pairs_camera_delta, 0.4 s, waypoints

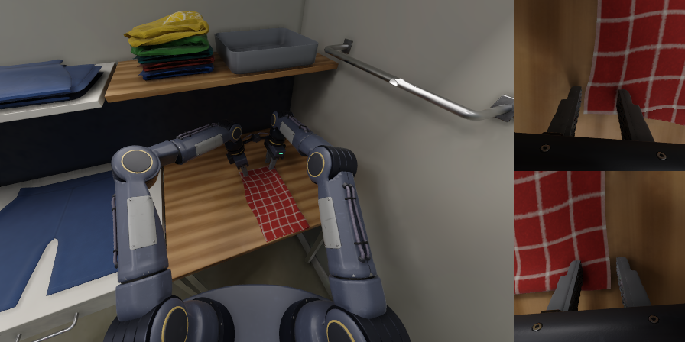R 57 -32 845, -17 71 68, -34 -69 64, 35. L -56 -4 819, 18 62 76, 33 69 -64, 36. Base. Head 0 47. Camera 1382, 0 -68 -73

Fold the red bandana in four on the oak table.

R: position x=-1 y=+6 z=+6 | L: position x=+0 y=+5 z=+5 | base forward=+0 left=+0 turn_left=+0.0
